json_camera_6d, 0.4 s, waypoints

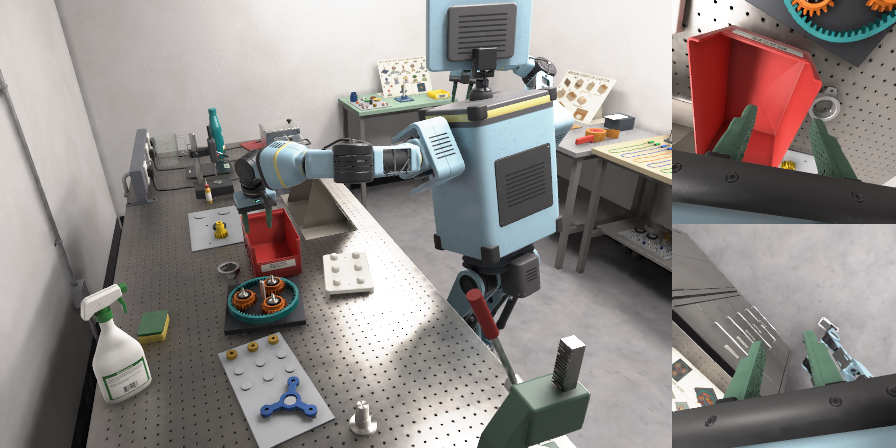R 482 -485 1901, -4 80 60, 98 15 -14, 41. L -230 5 1447, -2 78 62, -92 23 -31, 56. Base. Camera 833, -5 -89 -46
{"right": {"position": [0.482, -0.485, 1.901], "rotation": [0.199, -0.581, 0.789, 0.979, 0.148, -0.138], "gripper": 0.041}, "left": {"position": [-0.230, 0.005, 1.447], "rotation": [0.387, 0.579, -0.718, -0.922, 0.229, -0.313], "gripper": 0.056}, "base": [0.000, 0.000, 0.000]}

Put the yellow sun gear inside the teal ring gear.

{"right": {"position": [0.482, -0.485, 1.901], "rotation": [0.199, -0.581, 0.789, 0.979, 0.148, -0.138], "gripper": 0.041}, "left": {"position": [-0.322, -0.046, 1.563], "rotation": [0.572, 0.622, -0.535, -0.808, 0.313, -0.500], "gripper": 0.056}, "base": [0.000, 0.000, 0.000]}
